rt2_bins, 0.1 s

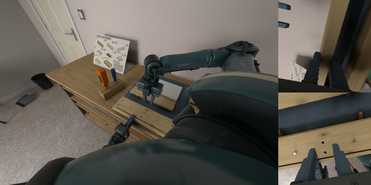R 308 -298 154, 0 1 -100, -94 -35 0, 30. L 327 -204 44, 33 -94 -1, 0 1 -100, 18. Base. Head -40 46. Camera 91 -52 548, 53 -45 -72, -64 -77 0

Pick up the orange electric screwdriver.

0 136 131 130 128 128 126 92 128 128 128 128 128 128 254 128 128 128 128 128
